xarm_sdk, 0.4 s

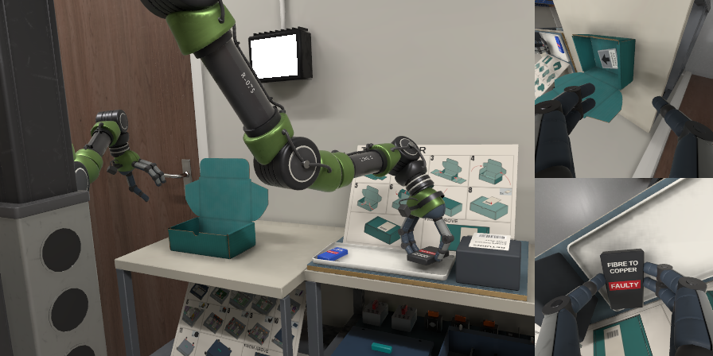R 551 -503 52, 0 0 -100, 37 93 0, 49, tips 0 -33 145, 12 33 146, -12 33 147. L 512 312 176, 23 -60 -77, 10 80 -60, 79, tips 0 49 145, 12 -47 147, -12 -48 147. Base. Camera -515 -710 418, 85 50 -16, 50 -87 -6
right.set_servo_cartesian([550.7, -502.7, 52.1, 179.9, 0.0, 158.3])
right.set_gripper_position(330)
right.move_thumb(0.0, -32.9, 145.0)
right.move_index(11.5, 33.3, 146.5)
right.move_middle(-11.5, 33.0, 146.6)
left.set_servo_cartesian([512.4, 312.4, 176.5, -142.1, 14.0, -176.6])
left.set_gripper_position(535)
left.move_thumb(0.0, 48.9, 145.4)
left.move_index(11.5, -47.4, 146.7)
left.move_middle(-11.5, -47.6, 146.7)
base.move(0.0, 0.0, 0.0)

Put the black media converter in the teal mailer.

right.set_servo_cartesian([542.7, -424.1, 101.8, 179.7, 1.1, 165.0])
right.set_gripper_position(232)
right.move_thumb(0.0, -20.4, 142.7)
right.move_index(11.5, 22.8, 144.4)
right.move_middle(-11.5, 22.5, 144.5)
left.set_servo_cartesian([512.1, 312.7, 176.6, -142.0, 14.0, -176.5])
left.set_gripper_position(538)
left.move_thumb(0.0, 49.2, 145.4)
left.move_index(11.5, -47.7, 146.7)
left.move_middle(-11.5, -47.9, 146.7)
base.move(0.1, 0.0, 0.0)
